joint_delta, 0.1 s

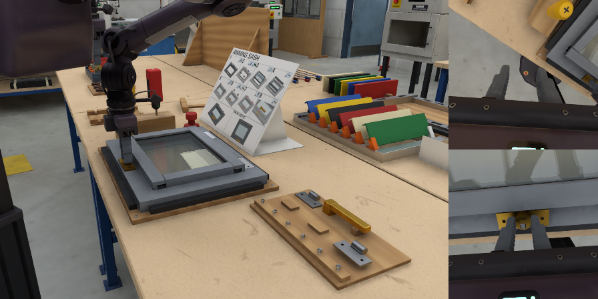R joints 85 11 -120 120 -65 -20 46, 250 -29 63, -1 0 -100, -49 -87 1, 22. L joints 128 59 -123 127 -79 15 -27, 384 247 267, 0 0 -100, -1 -100 0, 40. Torso joints 850. Base. Camera -361 -764 452, 76 53 -37, 57 -82 0

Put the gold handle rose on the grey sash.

R508502508510491507509500 L500501500501500500500500 B500500500
